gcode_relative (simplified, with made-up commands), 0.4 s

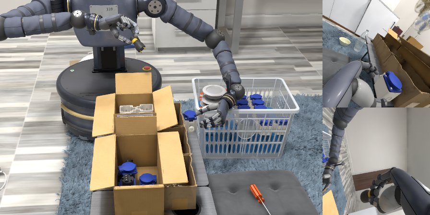R 409 119 632, 59 62 -51, -38 78 51, 14, tips 16 31 124, 26 59 126, 6 61 125, -10 43 56, -22 42 51. L 493 388 309, 12 -94 -33, -99 -13 0, 63, tips 15 -8 124, 24 -86 125, 6 -86 126, -10 -40 66, -21 -39 59. Camera 1984 111 1254, -86 7 -51, 7 100 1

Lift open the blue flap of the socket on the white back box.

T1 G91 G1 X0.0 Y0.0 Z0.0 A0.0 B0.0 C0.0 S0.5
T1 M100 (index) -0.9 -0.1 -0.1
T2 G91 G1 X1.9 Y-17.0 Z-5.8 A0.0 B0.0 C0.5 S62.7
